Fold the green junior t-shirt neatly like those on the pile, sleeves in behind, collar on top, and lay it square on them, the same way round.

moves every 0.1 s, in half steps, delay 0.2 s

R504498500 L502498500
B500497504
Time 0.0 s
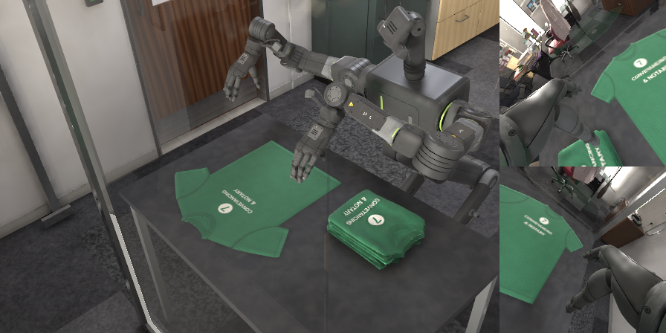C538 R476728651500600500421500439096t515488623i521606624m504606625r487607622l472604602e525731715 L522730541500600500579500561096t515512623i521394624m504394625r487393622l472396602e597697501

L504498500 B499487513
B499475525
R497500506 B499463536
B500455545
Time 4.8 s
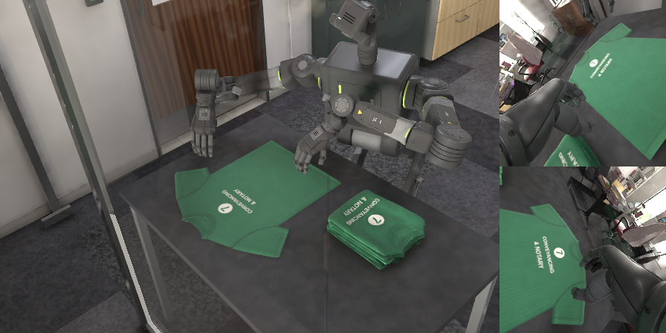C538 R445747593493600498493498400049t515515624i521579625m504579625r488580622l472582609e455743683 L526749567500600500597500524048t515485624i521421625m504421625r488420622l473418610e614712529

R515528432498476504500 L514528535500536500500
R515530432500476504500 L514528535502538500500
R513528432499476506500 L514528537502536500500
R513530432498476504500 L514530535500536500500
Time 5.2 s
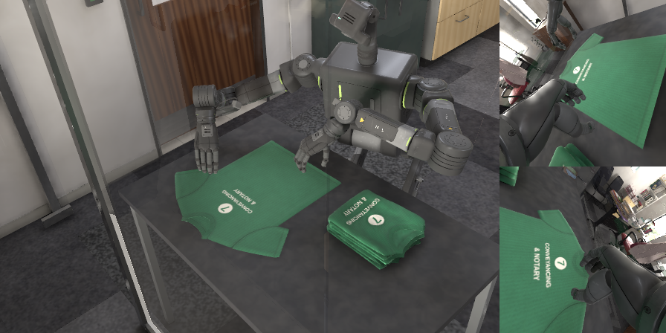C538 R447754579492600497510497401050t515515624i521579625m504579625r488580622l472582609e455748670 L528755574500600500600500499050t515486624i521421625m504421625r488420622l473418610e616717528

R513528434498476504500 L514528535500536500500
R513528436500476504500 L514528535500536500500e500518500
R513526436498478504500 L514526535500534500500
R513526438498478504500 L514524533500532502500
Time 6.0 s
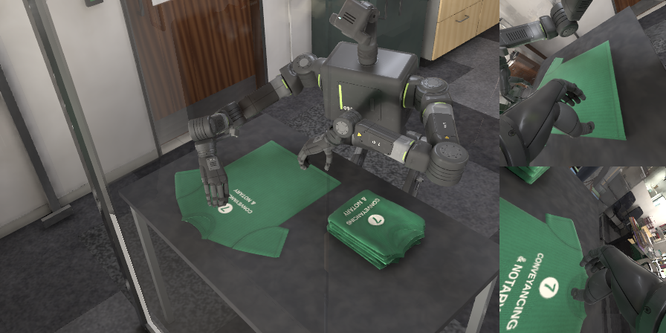C538 R451766553488599493541499409050t515515624i521579625m504579625r488580622l472582609e460751646 L532767587501600500588500452050t515486624i521421625m504421625r488420622l473418610e615726528

R511520451500482504500 L511522527500528500500
R511520453498484504500 L511520525500526500500
R509518455498484502500 L511518525500524500500
R509518457498484502500 L511516523500522500500
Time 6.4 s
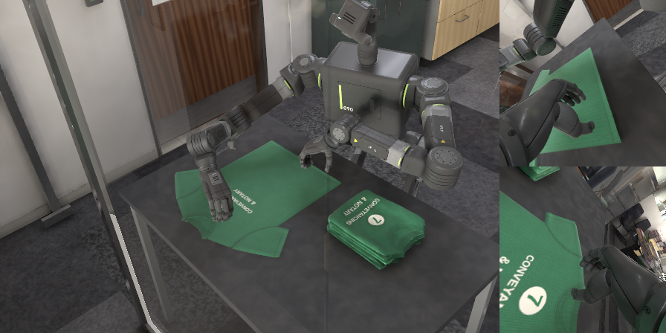C538 R453771542487599492553500415050t515515624i521579625m504579625r488580622l472582609e464750635 L534771593500600500577500436050t515486624i521421625m504421625r488420622l473418610e613731529

R510514461498486502500 L508516521500520500500
R508514467500488504500 L506514517500518500500
R506506479 L505508511502512500500
hold
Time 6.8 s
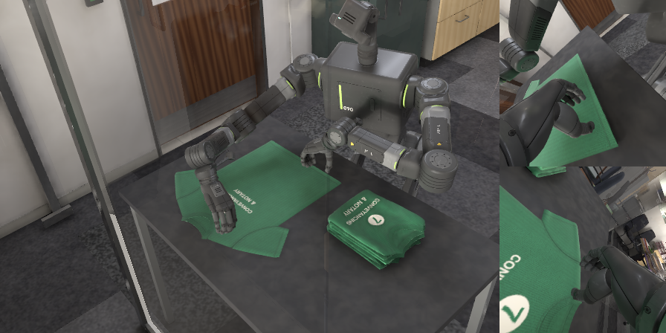C538 R454775533486599490562500422050t515515624i521579625m504579625r488580622l472582609e469746624 L536775597500600500565500424050t515486624i521421625m504421625r488420622l473418610e610734530

R502496502498500500500
hold
hold
hold
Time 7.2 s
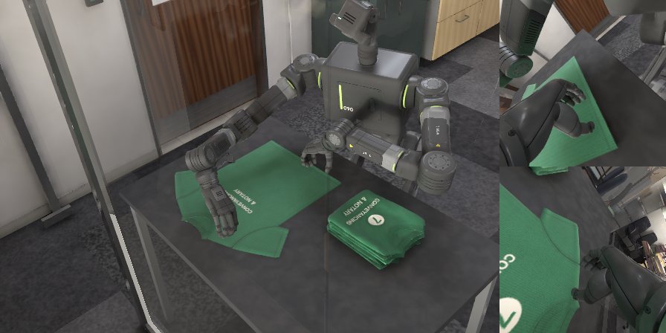C538 R454776532486598489563500422050t515515624i521579625m504579625r488580622l472582609e470746623 L536776598500600501563500422050t515486624i521421625m504421625r488420622l473418610e610735530

hold
R502494502 L504496502
hold
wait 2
R502502502 L500502500
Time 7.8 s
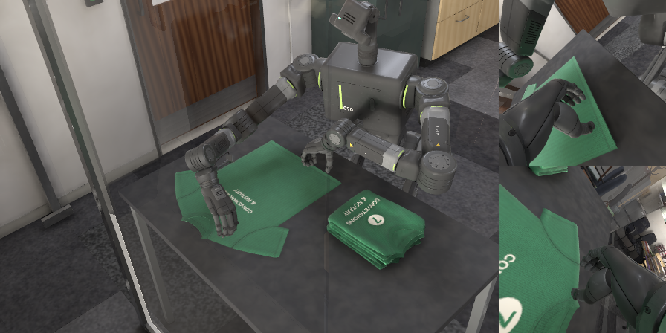C538 R454775532486598489563500422050t515515624i521579625m504579625r488580622l472582609e470746623 L536776598500600501563500422050t515486624i521421625m504421625r488420622l473418610e610735530

R502506502502500498500 L500506502
R502510502502500496500 L502510502
R502510500 L502512502
R500512500500500496500 L502514502500500502500
R502512500 L502514502
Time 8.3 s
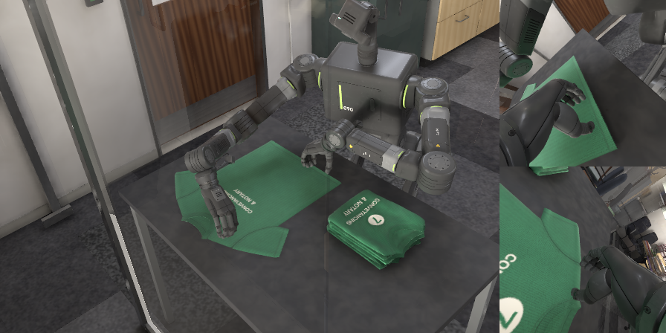C538 R454777532488599490563500422050t515515624i521579625m504579625r488580622l472582609e470746623 L536777598500600501563500422050t515486624i521421625m504421625r488420622l473418610e610736530

R502514502502500496500 L502514502
R502514502502500496500 L502514500e502504500
R500512502502498496500 L502514500e502502500
R502512502500498496500 L502512500
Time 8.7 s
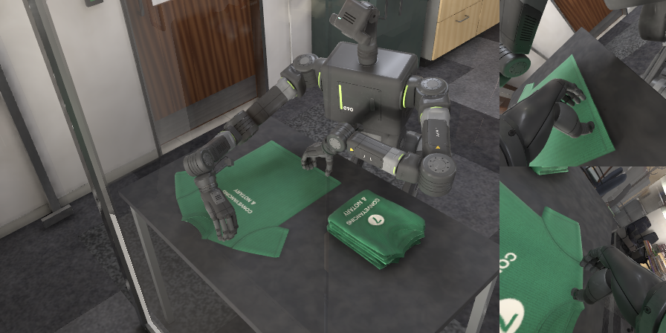C538 R454780532490599490563499422050t515515624i521579625m504579625r488580622l472582609e471747622 L536780598500600501563501422050t515486624i521421625m504421625r488420622l473418610e610738530

R502508502500500496500 L500510502
R502508502 L502508502
L502504502
hold
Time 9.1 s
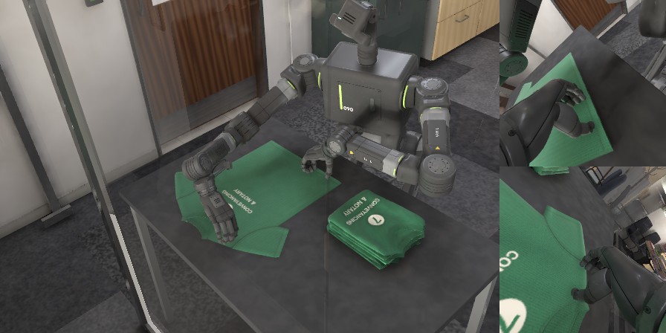C538 R454783532493599490564497423050t515515624i521579625m504579625r488580622l472582609e471748622 L536783598500600501563501423050t515486624i521421625m504421625r488420622l473418610e611738530

R502498502
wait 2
R500500502 L502500500t499500500
R500502502 L502502500
R502504502 L502504502
L502506502
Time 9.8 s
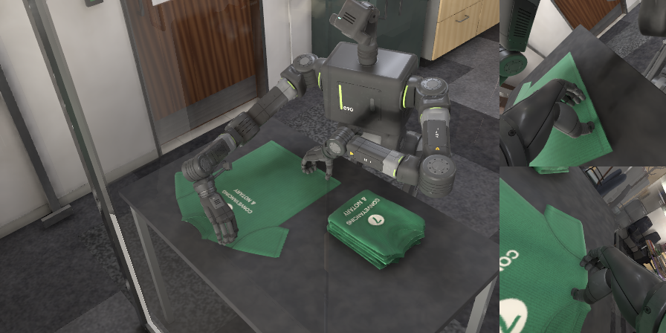C538 R454784532493599490563497423049t515515624i521579625m504579625r488580622l472582609e471748622 L536784598500600501563501422050t515486624i521421625m504421625r488420622l473418610e611739530

R502506500
Rt500499500
hold
R500504502
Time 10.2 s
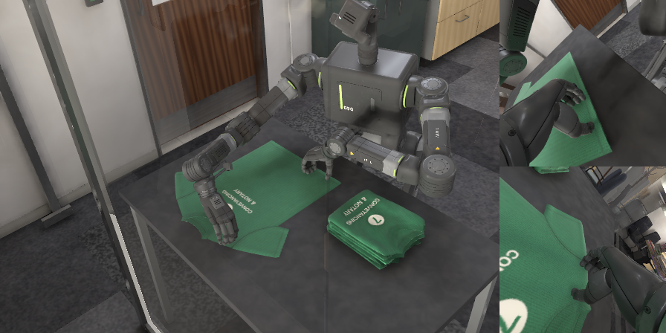C538 R454784532493599490563497423050t515514624i521579625m504579625r488580622l472582609e472748622 L536784598500600501563501423050t515486624i521421625m504421625r488420622l473418610e611739530

hold
Rt500505500i500495500m500495500r500495500l500495500 Lt500495500i500505500m500505500r500505500l500504500
L502504500
Ri500495500m500495500r500495500l500496500 Li500505500r500505500l500504500
Rt500504500i500495500m500495500r500495500l500495500 Lt501495500i500505500m500504500r500505500l500504500
Rt500504500i500495500m500495500r500495500 Li500505500m500504500r500505500
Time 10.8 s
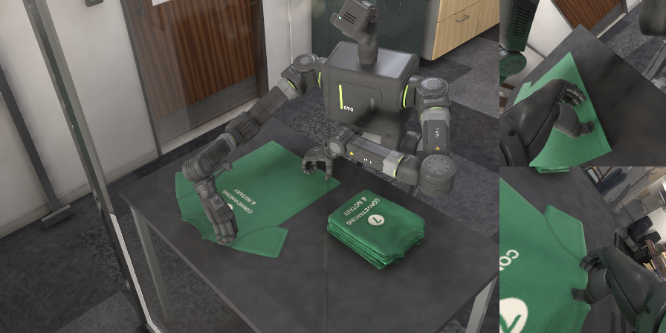C538 R454784532493599491563497423044t515516624i521575625m504575625r488576622l472578609e472748621 L536784598500600501563501422044t514484624i521425625m504425625r488424622l472422609e611739530

Rt500504500i500495500m500495500r500495500l500495500 Lt500495500i500505500m500504500r500505500l500504500
Rt500505500i500495500m500495500r500495500l500495500 Lt500495500i500505500m500504500r500505500l500504500
Ri500495500m500495500r500495500l500495500 Lt500495500i500505500m500504500r500505500l500504500
Rt501505500i500495500m500495500r500495500l500495500 Lt501495500i500505500m500504500r500505500l500504500
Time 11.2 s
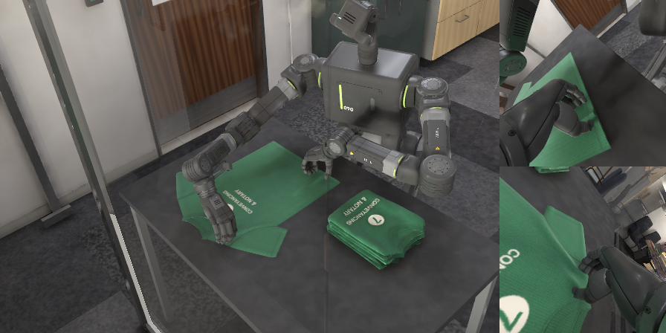C538 R454784532493599491563497423037t515518624i521570625m504569625r488570622l472573609e472748621 L536784598500600501563501422037t515481624i521429625m504429625r488430622l472426609e611739530

Rt501505500i500495500m500495500r500495500l500495500 Lt501495500i500505500m500504500r500505500l500505500
Rt501505500i500495500m500495500r500495500l500495500 Lt501494500i500506500m500504500r500505500l500505500
Rt501505500i500495500m500495500r500495500l500494500 Lt500494500i500506500m500504500r500505500l500506500
Rt500506500i500495500m500495500r500495500l500494500 Lt500494500i500506500m500504501r500505500l500506500
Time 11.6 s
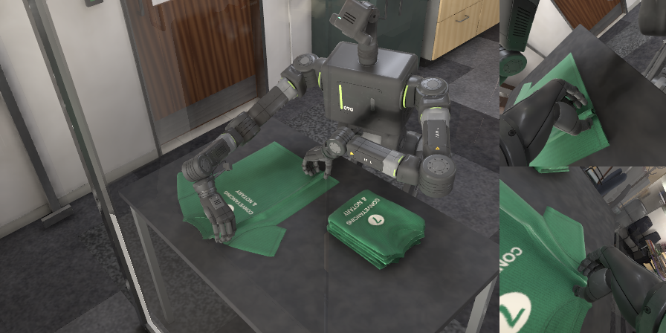C538 R454784532493599490563497423027t514522624i521564625m504563625r488564622l472566609e472748621 L536784598500600501563501422028t515477625i521435626m504434625r488436622l472431610e611739530

Rt500506500i500494500m500494500r500494500l501494500 Lt500494500i500506500m500504501r500505500l500506500
Rt500506500i500494500m500494500r500494500l501494500 Lt501494500i500506500m500505500r500505500l500506500
Rt501506500i500494500m500494500r500494500l500494500 Lt501494500i500507500m500506500r500505500l500506500
Rt501506500i500494500m500494500r500494500l500494500 Lt500494500i500507500m500506500r500506500l501506500
